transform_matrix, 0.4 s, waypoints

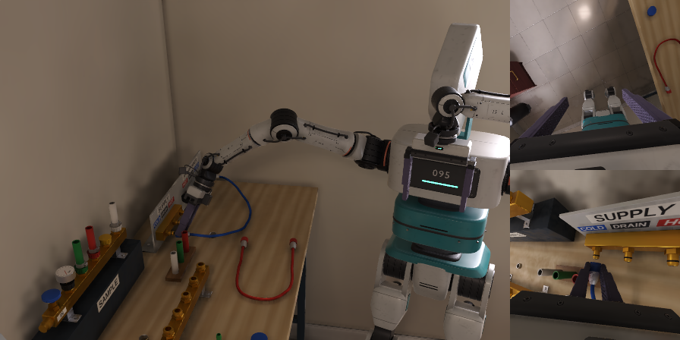R 396 -775 66, 52 -22 -83, -85 -25 -46, 23. L 372 19 369, 0 0 -100, 0 -100 0, 128. Camera 1586 178 1010, -79 -44 -43, -47 88 -3
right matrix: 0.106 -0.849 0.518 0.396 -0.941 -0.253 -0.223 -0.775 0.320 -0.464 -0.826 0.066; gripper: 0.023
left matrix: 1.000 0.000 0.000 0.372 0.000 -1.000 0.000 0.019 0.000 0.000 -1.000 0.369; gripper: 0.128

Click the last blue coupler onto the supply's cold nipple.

right matrix: 0.103 -0.851 0.515 0.401 -0.942 -0.249 -0.224 -0.791 0.319 -0.462 -0.827 0.067; gripper: 0.000
left matrix: 1.000 0.001 0.000 0.372 0.001 -1.000 0.000 0.019 0.000 0.000 -1.000 0.369
